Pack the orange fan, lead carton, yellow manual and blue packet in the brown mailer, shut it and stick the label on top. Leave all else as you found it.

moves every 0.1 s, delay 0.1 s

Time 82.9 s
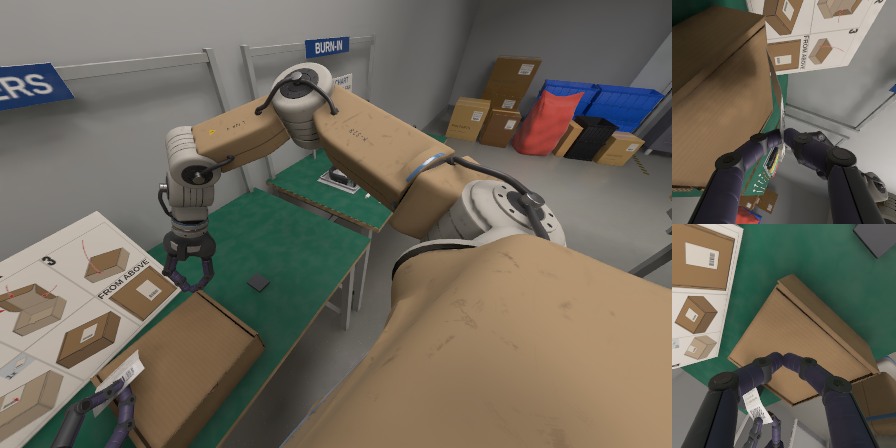C542 R419610320473592472595529506000t500492645i500505646e491524344 L415613278473530592462409519000t500506646i500494646e407587163 E443542

L525502534496502500500
L518501523497502500500
L510500511
hold
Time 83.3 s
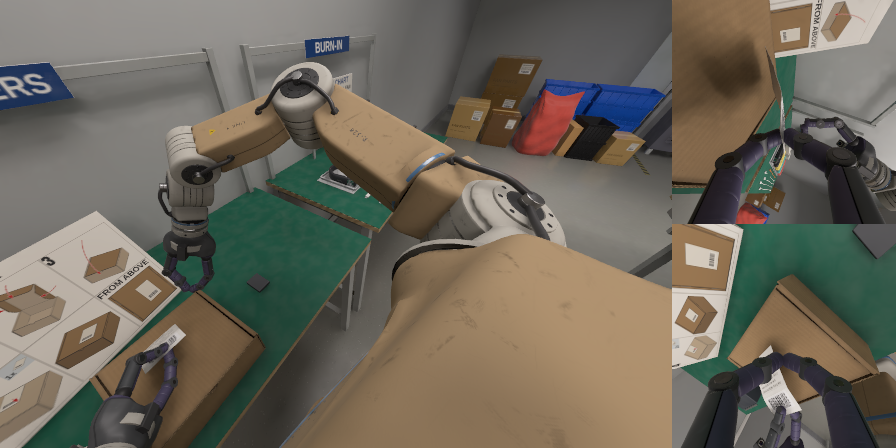C542 R419610320473592472595529506000t500492645i500505646e491524344 L422614288475534591463410523000t500506646i500494646e409591175 E443542

Ri500496499
hold
hold
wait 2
L501499498
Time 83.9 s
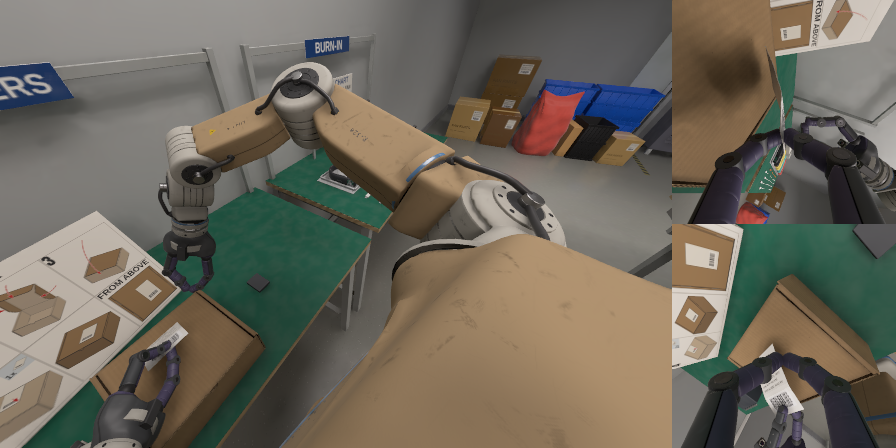C542 R419610320473592472595529505000t500492645i500505646e491524344 L422614288475534591462410523000t500506646i500494646e409591175 E443542

hold
hold
R500500497 L501501499
R495506488501500500500 L501511499
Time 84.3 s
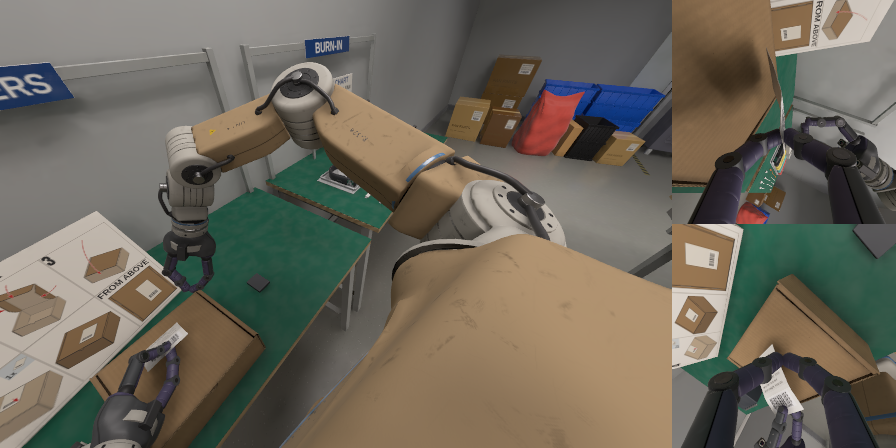C542 R419610320473592472595529505000t500492645i500505646e491524344 L422614288475534591462410523000t500506646i500494646e409591175 E443542

R490512478 L501521499
R487516472 L501522498497500496500
R486518471 L503516498495500492500
R485519474501500500500 L504512497493500489500
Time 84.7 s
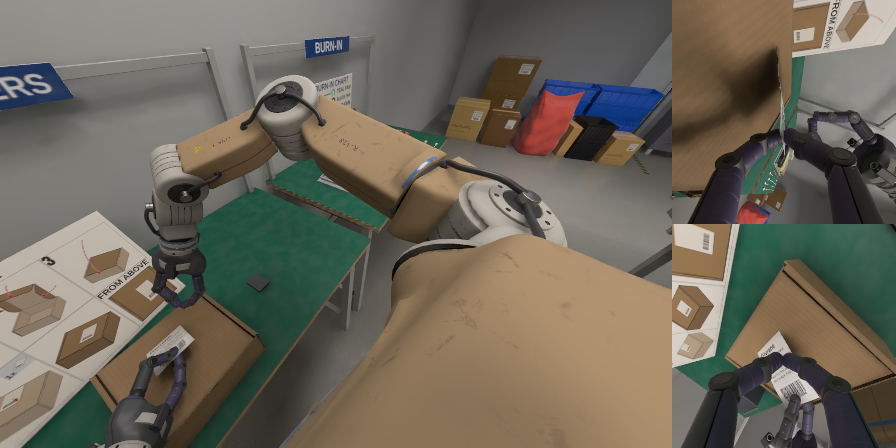C542 R415615312474592472596529506000t500492645i500505646e486527340 L422622288477537590459412525000t500506646i500494646e411592174 E443542

R486520476 L505510497492500487500
R488521478 L505510497491500486500
R490521480 L505509497491500487500
R493521486 L503506498493500490500
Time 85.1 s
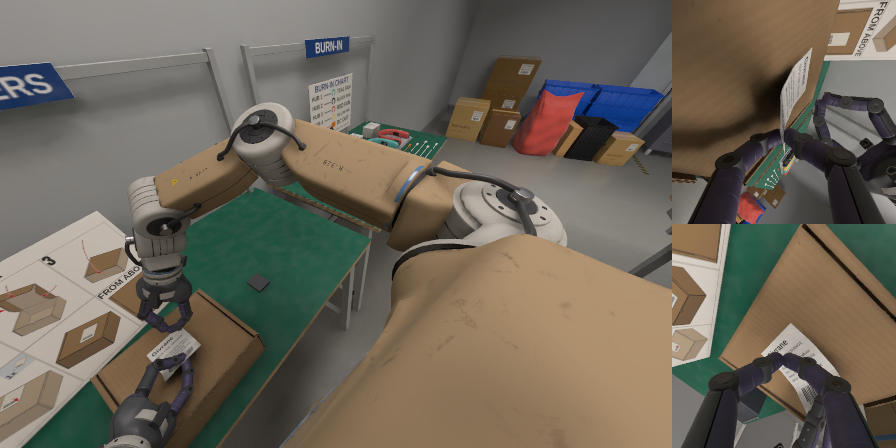C542 R409625302474593473596528506000t500492645i500505646e479534332 L424627287484550585444424534000t500506646i500494646e408589175 E443542

R496519493 L501502498496500494500
R499513497
R501508498 Lt500494497i500509496
Rt500502499i500498499 L501498500t500498499i500503499
